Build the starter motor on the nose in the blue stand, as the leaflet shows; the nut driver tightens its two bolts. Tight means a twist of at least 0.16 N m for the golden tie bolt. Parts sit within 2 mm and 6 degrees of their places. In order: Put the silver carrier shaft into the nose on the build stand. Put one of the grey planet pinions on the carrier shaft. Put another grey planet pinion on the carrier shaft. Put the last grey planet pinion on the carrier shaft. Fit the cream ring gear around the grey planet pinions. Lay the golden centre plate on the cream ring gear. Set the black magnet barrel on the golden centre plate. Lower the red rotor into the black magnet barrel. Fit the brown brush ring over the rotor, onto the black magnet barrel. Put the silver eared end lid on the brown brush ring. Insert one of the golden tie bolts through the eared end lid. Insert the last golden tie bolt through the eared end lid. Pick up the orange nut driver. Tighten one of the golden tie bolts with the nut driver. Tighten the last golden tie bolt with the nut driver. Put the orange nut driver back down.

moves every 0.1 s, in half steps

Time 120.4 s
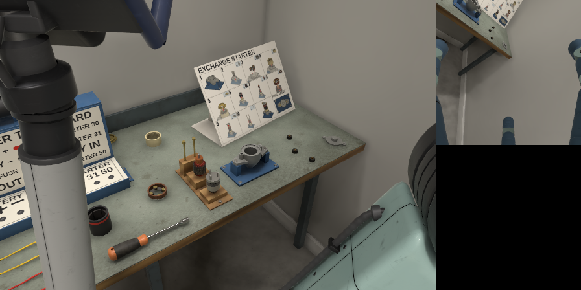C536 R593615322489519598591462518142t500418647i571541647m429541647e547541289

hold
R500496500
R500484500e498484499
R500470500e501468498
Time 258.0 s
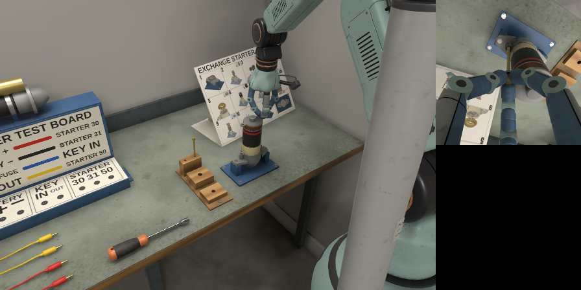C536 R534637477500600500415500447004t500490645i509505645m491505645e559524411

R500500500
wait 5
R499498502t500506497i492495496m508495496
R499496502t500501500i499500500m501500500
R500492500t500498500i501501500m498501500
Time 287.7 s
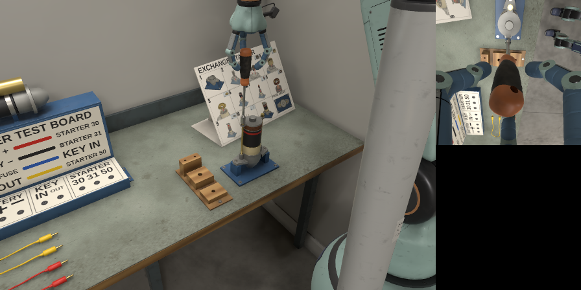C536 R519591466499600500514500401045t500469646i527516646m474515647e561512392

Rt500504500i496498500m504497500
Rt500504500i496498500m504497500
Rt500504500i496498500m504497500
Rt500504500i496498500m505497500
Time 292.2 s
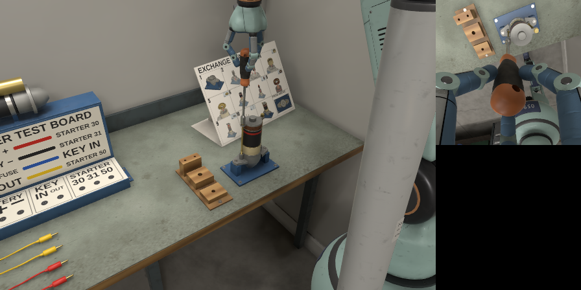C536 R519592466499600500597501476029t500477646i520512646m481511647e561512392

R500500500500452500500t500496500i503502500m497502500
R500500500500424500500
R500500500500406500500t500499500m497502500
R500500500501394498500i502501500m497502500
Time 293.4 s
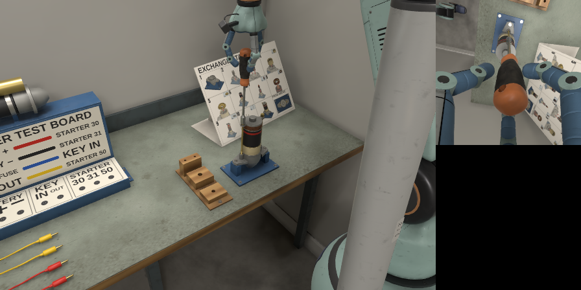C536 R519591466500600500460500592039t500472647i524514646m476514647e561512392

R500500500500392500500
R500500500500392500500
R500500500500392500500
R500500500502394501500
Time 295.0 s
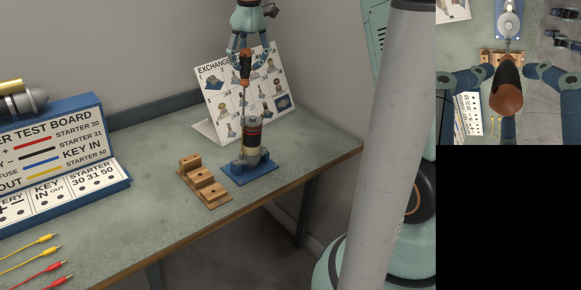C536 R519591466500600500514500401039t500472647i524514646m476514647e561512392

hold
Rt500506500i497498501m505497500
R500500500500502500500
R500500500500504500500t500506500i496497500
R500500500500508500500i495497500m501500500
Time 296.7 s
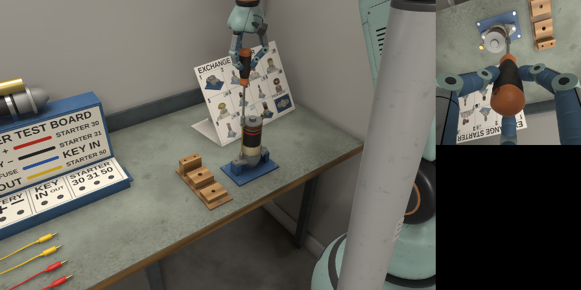C536 R519591466500600500404500528026t500480646i518510646m481512647e561512393

R500500500500608500500
R501498498500610500500
R500498500499608502500
R500500500499608502500
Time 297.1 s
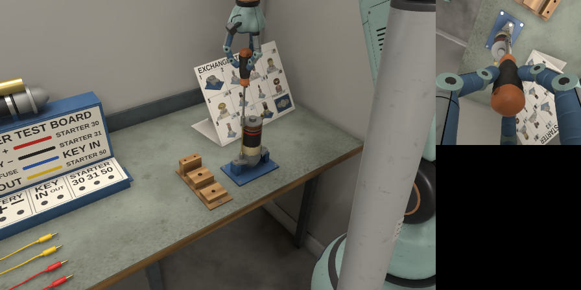C536 R519591466500600501455499589026t500480646i518510646m481512646e561512392

R500500500500608500500
R500498500500608500500
R500498500499608502500
R500500500499608502500
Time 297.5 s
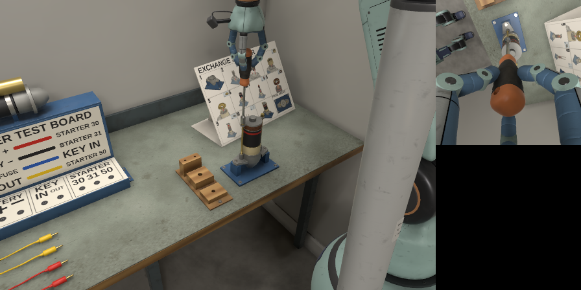C536 R519591466500600501523499597026t500480646i518510646m481512646e560512393

R500500500499610502500
R500498500500606500500
R500498500500606500500
R500500500500608500500t500519491i477488486
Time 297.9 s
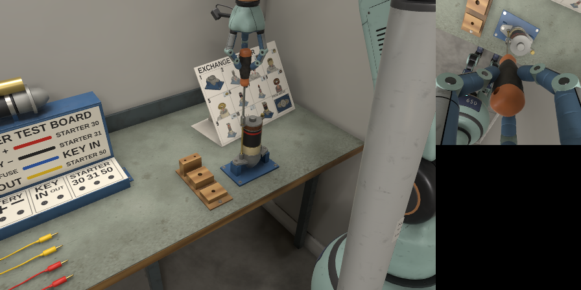C536 R519592466500600500591500541026t500480646i518510646m481512646e560513393

R500500500499610502500
R500498500500600500500
R500498500500562500500
R500500500502522501500
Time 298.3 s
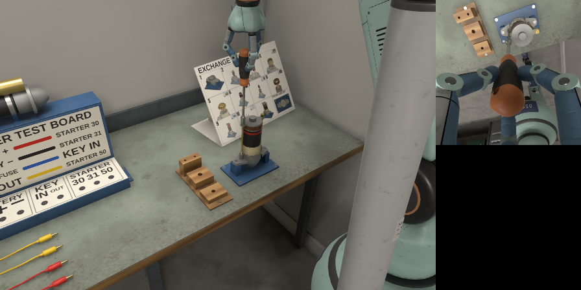C536 R519592466500600500597500475026t500480646i518510646m481512646e560513393

R500500500502504501500
R500498500500500500500
hold
R500500500
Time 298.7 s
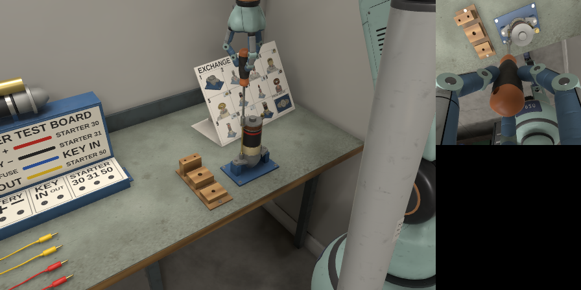C536 R519592466500600500596500473026t500480646i518510646m481512646e561513393

Rt500515494i482491491m518487490
Rt500505498i494497497m507495497
R500500500500494500500t500499500i501500500m499501500
R500500500500472500500t500497500i503502500m498502500
R500500500500446500500t500495500i504502500m496502500
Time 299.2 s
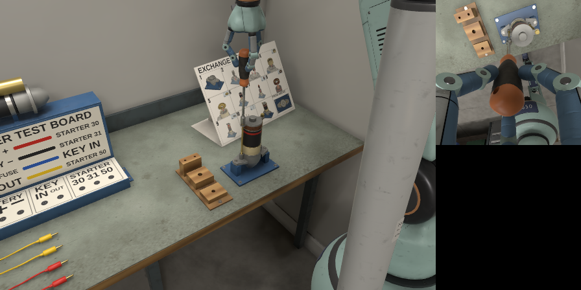C536 R519592466500600500597500477029t500478647i519511646m479512647e561512393

R500500500500420500500t500494500i505503500m496502500
R500500500502402501500m497501500
R500500500502394501500t500498500i502501500m499500500
R500498500500392500500
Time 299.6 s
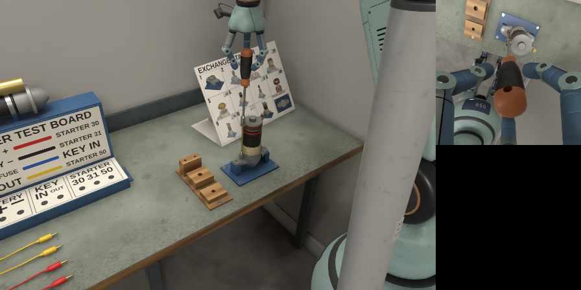C536 R519591466499600501588500548040t500472647i524514646m475514647e561512392

R500500500501392498500
R500500500501394498500
R500500500500392500500
R500500500500392500500
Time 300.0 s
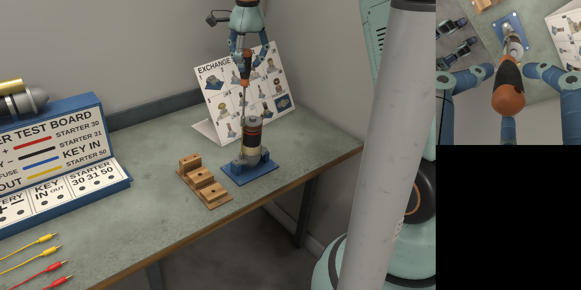C536 R519591466500600500526500597040t500472647i524514646m475514647e561512392

R500500500500390500500
R500500500500390500500
R500500500500394500500
R500500500500394500500
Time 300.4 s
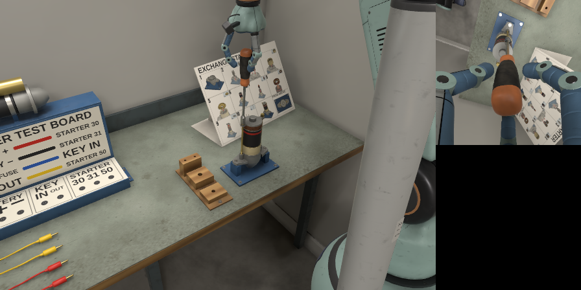C536 R519591466499600500447500585040t500472647i524514646m476514647e561512393

R500500500500392500500
R500500500502390501500
R500500500502394499500
R500500500501392498500
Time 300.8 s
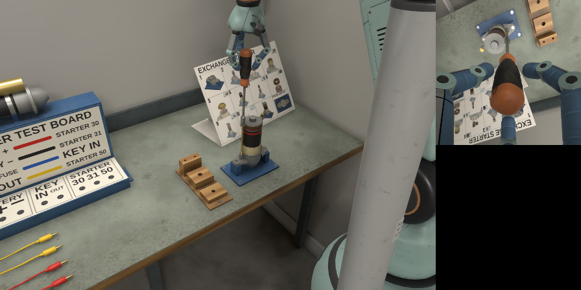C536 R519591466499600501402499520040t500472647i524514646m475514647e561512392

R500500500500392500500
R500500500500392500500
R500500500500392500500
R500500500501390498500
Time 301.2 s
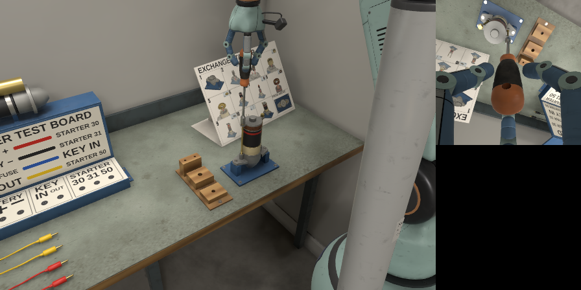C536 R519591466499600500413500451040t500472647i524514646m476514647e561512393

R500500500502392501500
R500500500502394501500
R500500500500392500500
R500500500501400498500
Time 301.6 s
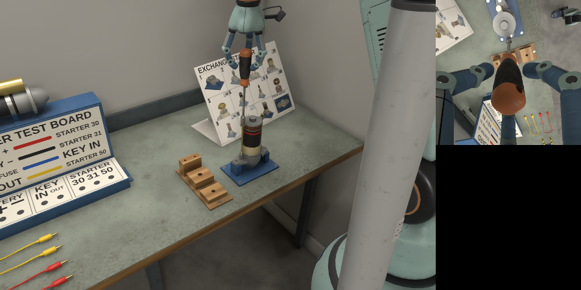C536 R519591466499600500486500401040t500472647i524514646m476514647e561512393

R500500500500438500500
R500498500500480500500
hold
R500500500500500500500
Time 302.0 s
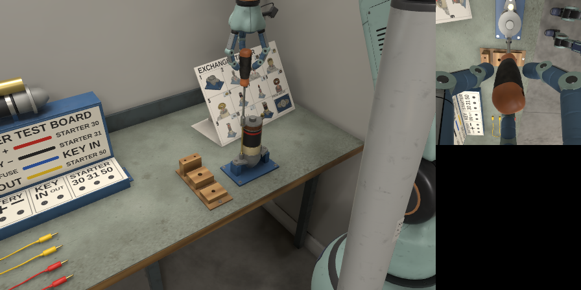C536 R519591466500600500514500401040t500472647i524514646m476514647e560512393

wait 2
Rt500506500i496498500m505497500
R500500500500502500500
R500500500500504500500t500506500i496498500m505497500
R500500500500508500500t500506500i496498500m505497500
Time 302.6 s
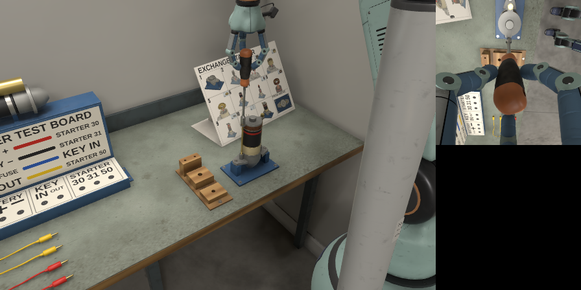C536 R519591466500600500512500401031t500477647i521512646m480512647e561512393

R500500500500526500500t500501500i496498500m501500500
R500500500500550500500t500505498i495497498m506496497
R500502500500578500500t500512494i486492492m515491491
R500502500500598500500t500518491i479488488m522487487
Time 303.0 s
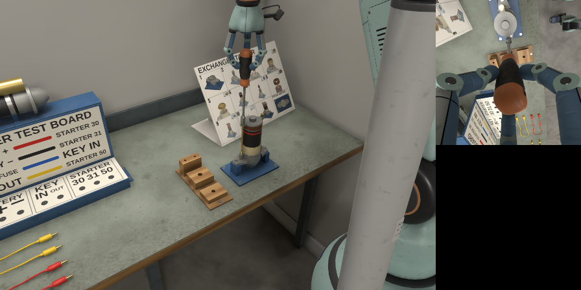C536 R519591466500600500476500403027t500479647i520511646m481511646e561512393

R500500500500606500500t500518491i478488487m523487487
R500498500500608500500t500518491i477487487m523486486
R500498500500610500500
R500498500499610502500
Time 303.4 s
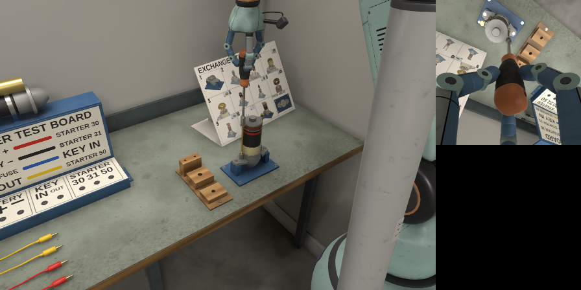C536 R519592466500600501414500449026t500480646i519511646m482511646e561512392

R500498500499610502500
R500500500500608500500
R500500500498608499500
R500498500498610501500
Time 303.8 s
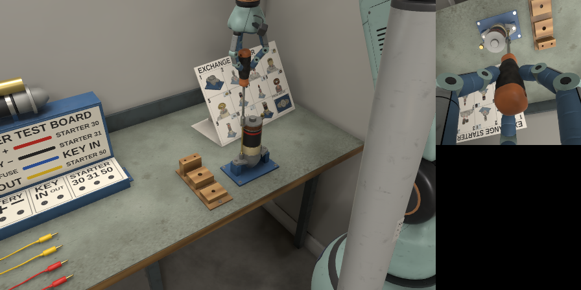C536 R519592466500600501402500518026t500480646i519511646m482511646e560512393

R500498500499608502500
R500500500500606500500
R500500500500608500500
R500498500500608500500
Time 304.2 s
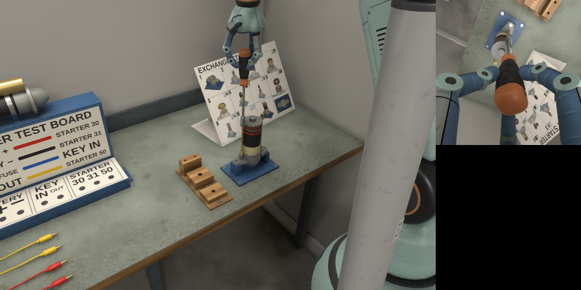C536 R519592466500600500454500589026t500480646i519511646m482511646e560512393

R500498500500610500500
R500500500499608502500
R500500500499610502500
R500498500500608500500
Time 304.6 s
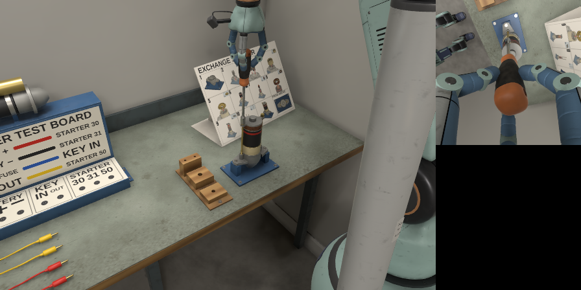C536 R519592466500600500534500594026t500480646i519511646m482510646e561512393

R500500500500608500500
R500500500500608500500
R500498500500608500500
R500500500500608500500i476488486
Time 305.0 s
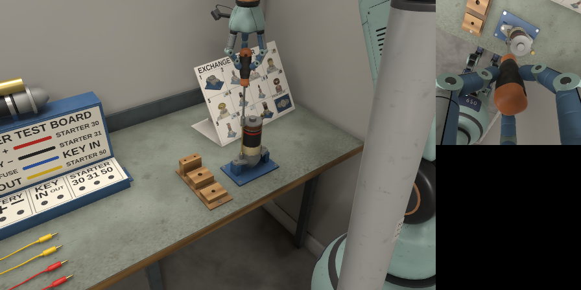C536 R519592466500600500591500541026t500480646i519511646m482510646e560513393

R500500500500610500500
R500498500500602500500
R500500500500564500500
hold
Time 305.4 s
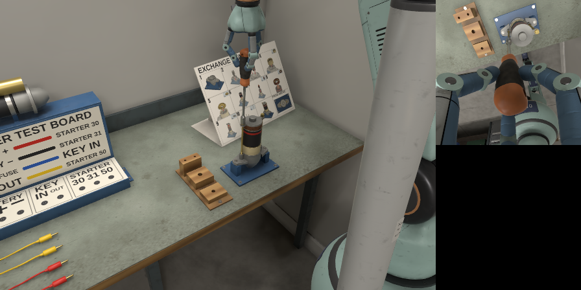C536 R519592466500600500597500477026t500480646i519511646m482510646e560513393

hold
hold
Rt500509496i488493494m512493494
R500498500502494501500t500499500i499500500m501500500
R500498500502472501500t500498500i502501500m498501500
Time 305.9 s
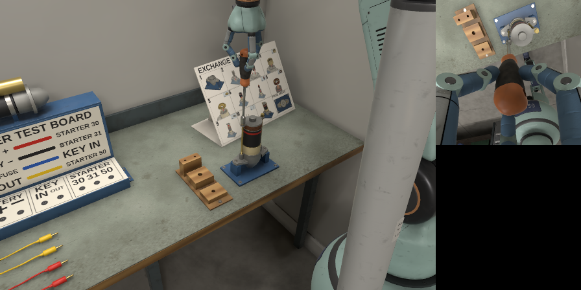C536 R519592466500600500597500475027t500479646i520511646m481511646e560512393

R500500500500446500500t500496500i503502500m497502500
R500500500500420500500t500495500i504503500m496502500
R500500500500400500500t500495500i504502500m496503500
R501500498500394500500i502501500m498502500
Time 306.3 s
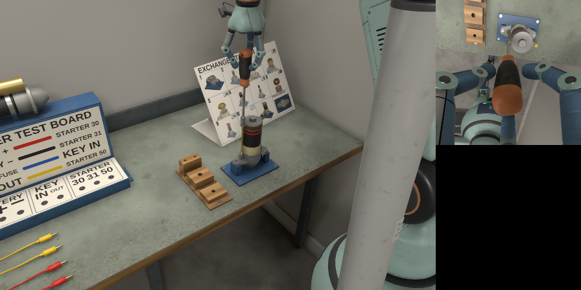C536 R519592466500600500595500531037t500474646i524514646m477513646e561512393

R500500500500392500500m499501500
R500500500500390500500
R500500500500392500500
R500500500500392500500
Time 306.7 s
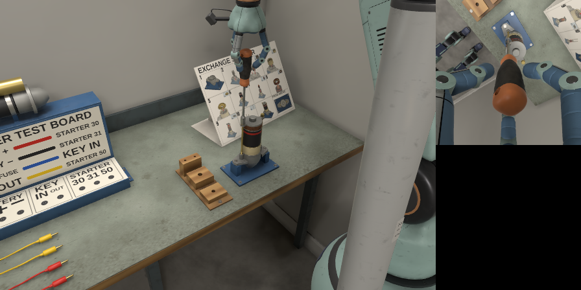C536 R519592466499600500552500586039t500472646i524514646m476514646e561512393

R500500500500392500500
R500500500502390501500
R500500500502392501500
R500500500501390498500
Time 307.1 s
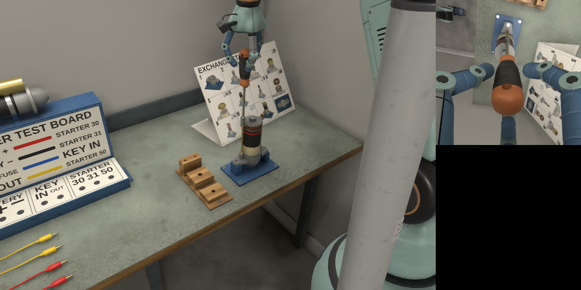C536 R519592466499600500473499596039t500472646i524514646m476514646e561512392

R500500500501390498500
R500500500500388500500
R500500500500392500500
R500500500500392500500
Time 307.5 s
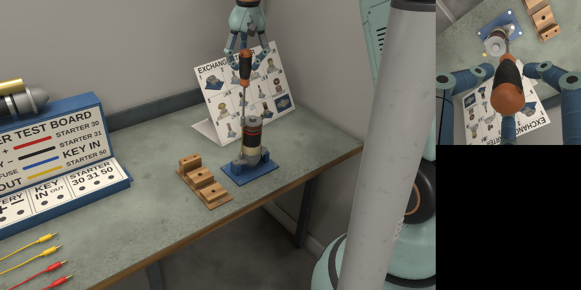C536 R519592466499600500407499536039t500472646i524514646m476514646e561512393

R500500500501390498500
R500500500502390499500
R500500500502390501500
R500500500500390500500
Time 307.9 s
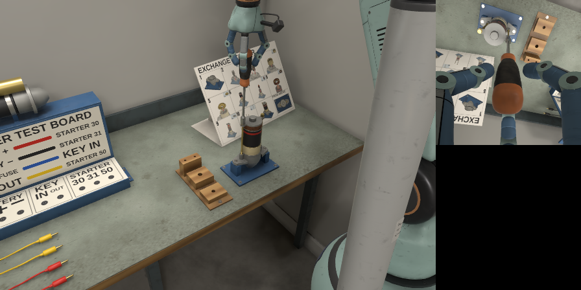C536 R519592466499600501411500455039t500472646i524514646m476514646e561512392

R500500500500392500500
R500500500500392500500
R500500500501392498500
R500500500501392498500
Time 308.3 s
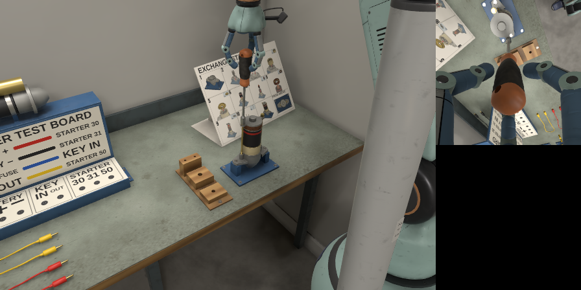C536 R519592466500600500471500404039t500472646i524514646m476514646e560512393

R500500500500396500500
R500500500500436500500
hold
hold
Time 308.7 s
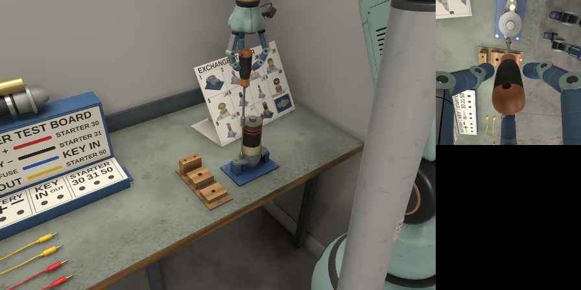C536 R519592466500600500520500402039t500472646i524514646m476514646e560513393

hold
Rt500505500i496498500m504498500
hold
R500500500500502500500t500505500i496498500m504498500
R500500500500508500500t500505500i496498500m504497500
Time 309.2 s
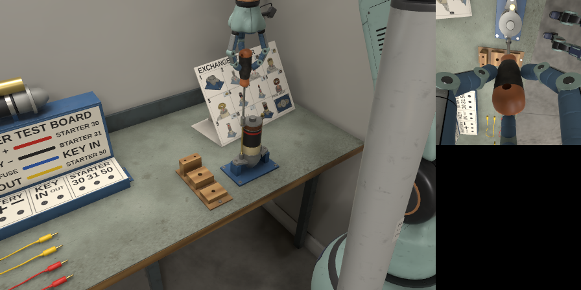C536 R519592466500600500519500402032t500477647i521513646m480512646e560513393

R500500500499528502500t500499500i501500500m504497500
R500500500499550502500t500499500m504497500
R500500500500576500500t500505498i494496498m505497498
R500500500500598500500t500515494i484491493m512493493
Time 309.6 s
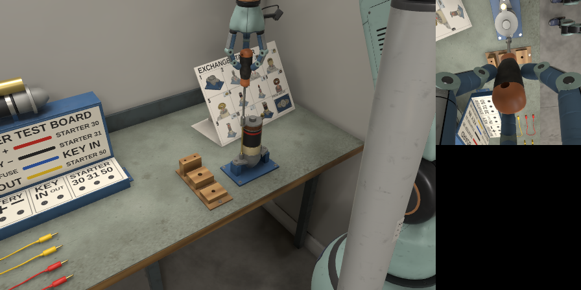C536 R519592466499600500492500400030t500476647i522513647m483510647e561512393

R500500500500606500500t500521490i476486487m519489487
R500500500500606500500t500521490i476485486m520487487
R500500500500606500500i477484486
R500500500500608500500
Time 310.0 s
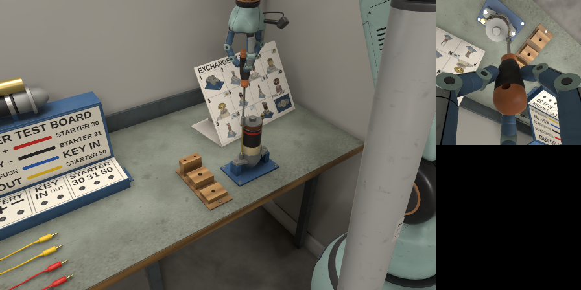C536 R519592466500600501417500444025t500479646i520513646m484510645e561512392

R500498500498606501500t500519491
R500498500498606501500
R500500500500608500500
R500500500500606500500
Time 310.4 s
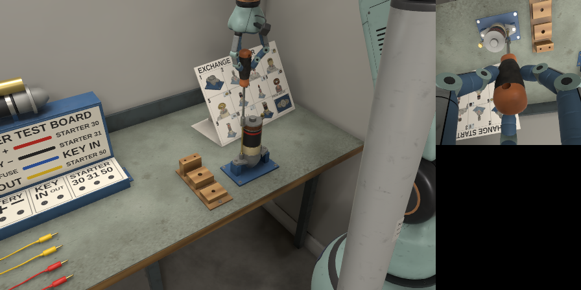C536 R519592466500600500402500520025t500479646i520513646m484510645e560512393

R500498500500606500500i478483486m519487488
R500498500500606500500
R500500500499608502500
R500500500499606502500
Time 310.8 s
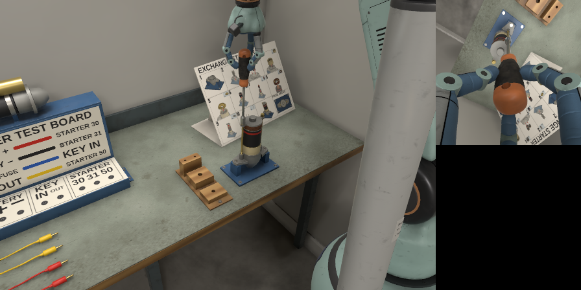C536 R519592466500600500447500585025t500479646i520512646m484510645e561512393

R500498500500608500500
R500500500500606500500
R500500500500608500500
R500498500500602500500i478482486m518487488
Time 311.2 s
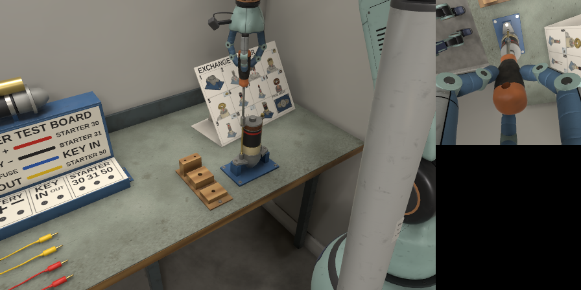C536 R519592466500600500524500597025t500479646i520512646m484510645e560512393

R500500500500584500500
R500500500500562500500t500517492i481484488m514488491
R500498500500554500500t500515493i482487490m510489493
R500498500500548500500t500517492i478488488m510486492
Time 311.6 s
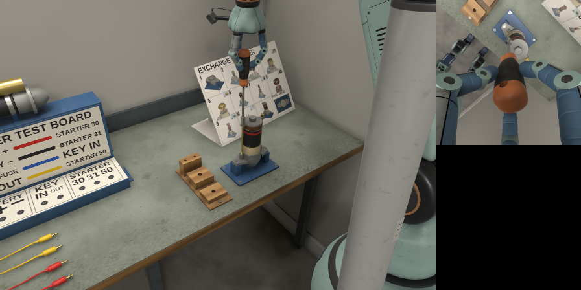C536 R519592466500600500569500572026t500478646i523509646m487511645e560513393

R500500500502538501500t500519491i474488486m511484491
R500500500502524501500t500520490i472488485m512483490
R500500500500498500500m511483490
Ri472489485
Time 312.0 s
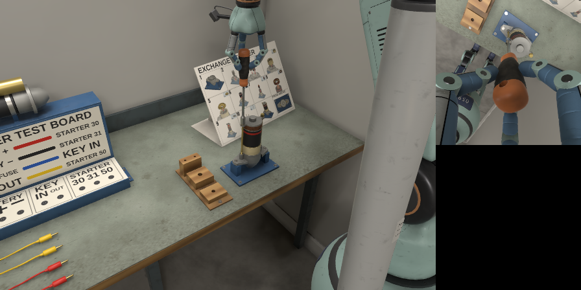C536 R519592466500600500579500561026t500479646i523509646m487511645e561512393

hold
Rt501520490m511482490
hold
Rt501517492i476489488m510485492
R500500500500500500500t500507497i490495496m504494497
R500500500500498500500t500499500i501500500m500501500
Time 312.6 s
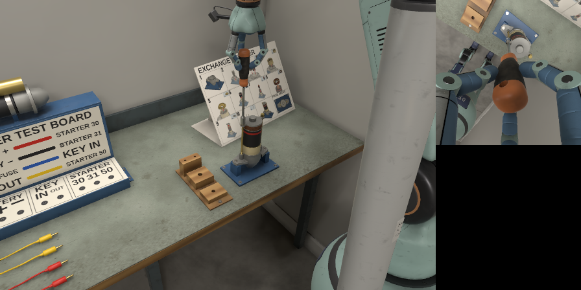C536 R519592466500600500578500563027t500478646i523509646m486511645e561512393

R500500500500478500500t500497500i502501500m498501500
R500500500500454500500t500496500i503503500m496502500
R500500500500430500500
R500500500501412498500i502501500m496502500
